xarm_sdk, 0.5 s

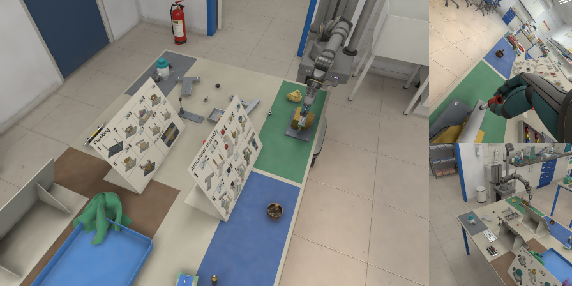R 698 14 161, 1 0 -100, 98 -18 1, 12, tips 12 26 104, 18 52 105, 3 50 106. Base. Camera 1677 -1 1032, -58 -26 -77, -39 92 -1
arm.set_servo_cartesian([697.9, 13.6, 160.8, 179.6, 0.0, 79.7])
arm.set_gripper_position(129)
arm.move_thumb(11.9, 26.4, 104.1)
arm.move_index(17.9, 51.9, 105.4)
arm.move_middle(3.3, 50.5, 105.5)
base.move(0.0, 0.0, 0.0)

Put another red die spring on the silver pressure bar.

arm.set_servo_cartesian([697.7, 12.3, 148.8, 179.9, -0.3, 79.7])
arm.set_gripper_position(1)
arm.move_thumb(13.9, 36.4, 102.1)
arm.move_index(16.9, 42.9, 102.4)
arm.move_middle(3.8, 47.2, 103.6)
